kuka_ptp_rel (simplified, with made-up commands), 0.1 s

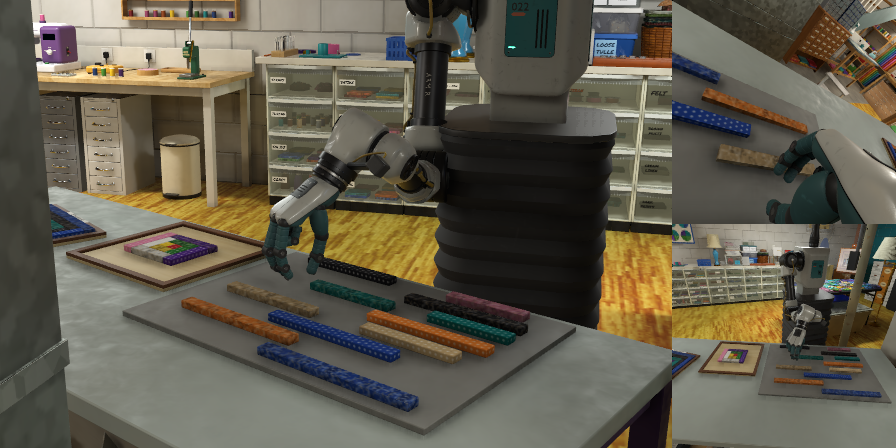R joints 12 -1 103 -29 -86 43, 469 -302 897, 1 -1 -100, 67 -74 2, 26, tips 15 26 125, 24 68 126, 6 67 125, -10 40 66, -22 39 59. Torso joints 399. Base. Camera 1644 103 1316, -92 -27 -27, -28 96 0

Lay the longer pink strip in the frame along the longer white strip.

PTP_REL {A1 0.03, A2 0.16, A3 -0.10, A4 0.20, A5 0.01, A6 0.07}
GRIP(26.6)
SET_base({forward -12.5, left 11.0, turn_left 3.11})
